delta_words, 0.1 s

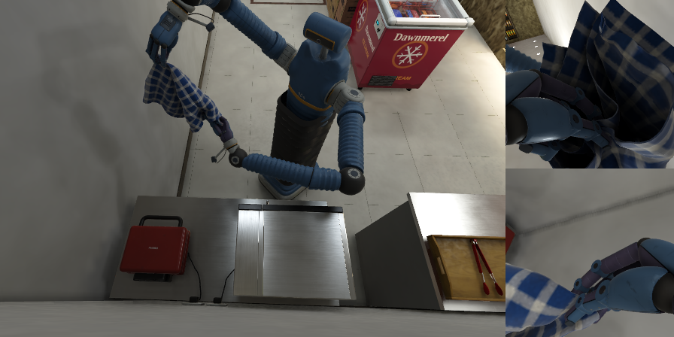R -309 546 714, -47 88 3, -37 -16 -91, 0, tips 15 28 144, 25 43 143, 5 44 144, -10 42 138. L -200 774 679, -57 -81 15, 3 -20 -98, 0, tips 15 -36 144, 23 -50 141, 2 -44 141, -10 -35 58. Camera 2267, 0 88 48, 100 0 0

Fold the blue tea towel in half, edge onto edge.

R right 1 down 1 near 7 tipright 1 close 1t503534495i492483489m500490493r500500499 L right 7 up 3 near 4 tipnear 2 ccw 5 tipright 1t502468493i497512494m503513492r500500500
